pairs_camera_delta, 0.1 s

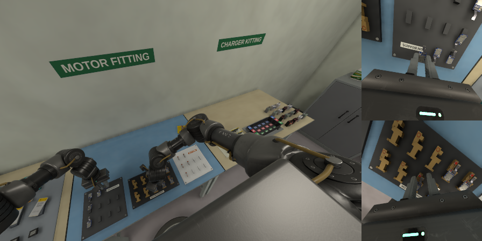R -160 374 713, -24 64 73, 30 -67 68, 26. L -437 374 691, 4 76 65, -89 33 -33, 18. Base. Camera 796, 0 -71 -71

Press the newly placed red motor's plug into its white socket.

R: position x=+0 y=+4 z=+4 rotation rx=+0.5 ry=+0.3 rz=-0.2 grip=+1 | L: position x=+1 y=-1 z=+1 rotation rx=+0.2 ry=+1.3 rz=+0.9 grip=-2 | base forward=+0 left=+0 turn_left=+0.0
